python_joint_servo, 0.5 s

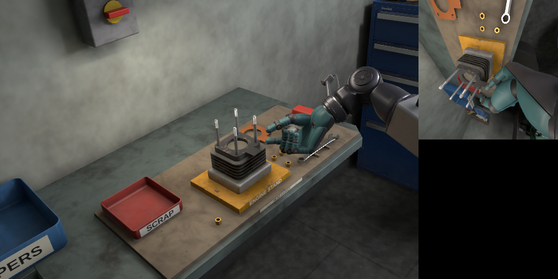R joints 2 102 78 54 -80 111, 685 171 162, 36 93 9, 4 8 -100, 2, tips 15 33 122, 16 63 122, 6 36 87, -9 31 78, -19 32 70. Torso joints 494. Base. Camera 30 644 658, 77 -37 -52, -49 -86 -11
arm.servo_j([0.035, 1.787, 0.078, 0.949, -1.403, 1.933])
arm.gripper.move(0.002)
arm.move_thumb(0.015, 0.033, 0.122)
arm.move_index(0.016, 0.063, 0.122)
arm.move_middle(0.006, 0.036, 0.087)
arm.move_ring(-0.009, 0.031, 0.078)
arm.move_little(-0.019, 0.032, 0.070)
torso.move(0.494)
base.move(0.000, 0.000, 0.000)

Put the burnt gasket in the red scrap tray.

arm.servo_j([0.024, 1.727, 0.068, 0.952, -1.364, 1.888])
arm.move_index(0.015, 0.063, 0.123)
arm.move_ring(-0.009, 0.032, 0.078)
arm.move_little(-0.018, 0.032, 0.071)
